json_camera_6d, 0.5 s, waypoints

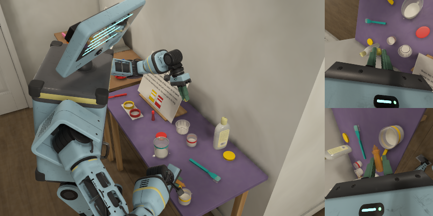R 69 327 1270, 41 34 84, -47 87 -12, 20. L 115 -50 1421, 31 92 23, -54 -3 84, 15. Base. Camera 1127, 0 -79 -61
{"right": {"position": [0.069, 0.327, 1.270], "rotation": [0.778, 0.350, -0.521, -0.473, 0.873, -0.121], "gripper": 0.020}, "left": {"position": [0.115, -0.050, 1.421], "rotation": [-0.782, 0.382, -0.493, -0.542, -0.028, 0.840], "gripper": 0.015}, "base": [0.000, 0.000, 0.000]}

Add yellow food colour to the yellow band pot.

{"right": {"position": [0.093, 0.328, 1.277], "rotation": [0.281, 0.834, -0.475, -0.872, 0.429, 0.237], "gripper": 0.019}, "left": {"position": [0.115, -0.050, 1.421], "rotation": [-0.782, 0.382, -0.492, -0.542, -0.027, 0.840], "gripper": 0.000}, "base": [0.000, 0.000, 0.000]}
